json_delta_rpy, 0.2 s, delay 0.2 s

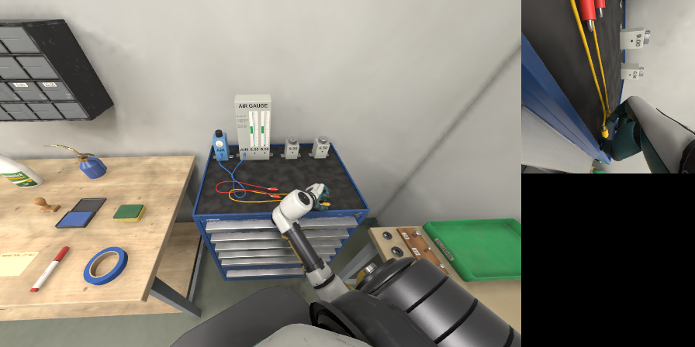R 322 -444 13, -35 -66 -66, 86 -51 5, 10, tips 15 29 124, 15 66 126, 7 44 74, -10 41 66, -21 39 60. Base. Camera 66 -40 574, 65 -32 -70, -44 -90 0

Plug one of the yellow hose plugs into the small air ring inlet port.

{"arm": {"grip": 0.03, "thumb": {"thumb_x": -0.1, "thumb_y": 5.6, "thumb_z": 0.1}, "index": {"index_x": 0.1, "index_y": -5.9, "index_z": 0.0}}}
